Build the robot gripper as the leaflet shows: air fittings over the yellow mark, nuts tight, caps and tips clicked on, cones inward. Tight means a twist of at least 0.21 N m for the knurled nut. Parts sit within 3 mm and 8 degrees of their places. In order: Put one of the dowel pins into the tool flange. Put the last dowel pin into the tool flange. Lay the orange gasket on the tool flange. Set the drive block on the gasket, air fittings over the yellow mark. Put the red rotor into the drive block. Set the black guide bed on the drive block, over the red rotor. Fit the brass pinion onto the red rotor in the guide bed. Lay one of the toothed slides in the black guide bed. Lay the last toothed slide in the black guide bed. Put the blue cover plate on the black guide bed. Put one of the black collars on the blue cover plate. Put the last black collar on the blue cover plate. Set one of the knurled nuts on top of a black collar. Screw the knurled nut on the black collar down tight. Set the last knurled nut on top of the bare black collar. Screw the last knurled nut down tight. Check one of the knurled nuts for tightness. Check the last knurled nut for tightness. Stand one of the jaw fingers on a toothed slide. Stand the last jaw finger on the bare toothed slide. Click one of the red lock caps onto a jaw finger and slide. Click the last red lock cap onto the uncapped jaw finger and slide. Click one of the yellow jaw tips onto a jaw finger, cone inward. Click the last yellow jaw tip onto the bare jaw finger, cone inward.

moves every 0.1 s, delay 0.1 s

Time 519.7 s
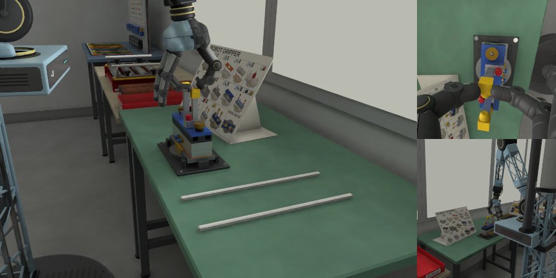C521 R491553478515599503407515466014t500479659i530595676m500516661r470595677e416394507

hold
hold
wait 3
R500500500t500510495m500485492
R500501500t500501499m500498499
Rt500499500m500501500
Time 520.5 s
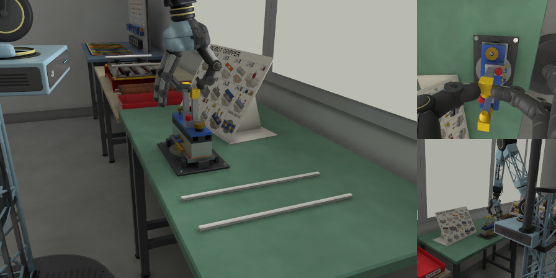C521 R491553478515599503407515466015t500479659i530595676m500516660r470595677e417394507

hold
R500500500t500498500m500502500
R500499500
R500497500t500495500m500505500
R500495500t500493500i500514493m500508500r500515492
R498490500t500491500i500517491m500510500r500517491
R495484500t500491499i500517490m500510499r500516490
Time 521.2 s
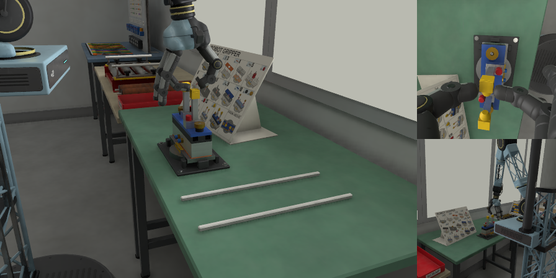C521 R491552478515599503407515466027t500473659i530602673m500523661r470603673e414393507

R489479500500500503500t500492500i500516489m500508499r500513491
R482478501499500505500t500495500i500513490m500505500r500511491
R476478501498500506500t500498500i500509493r500510492
R473477501498500507500
R474478500499500507500i500502498
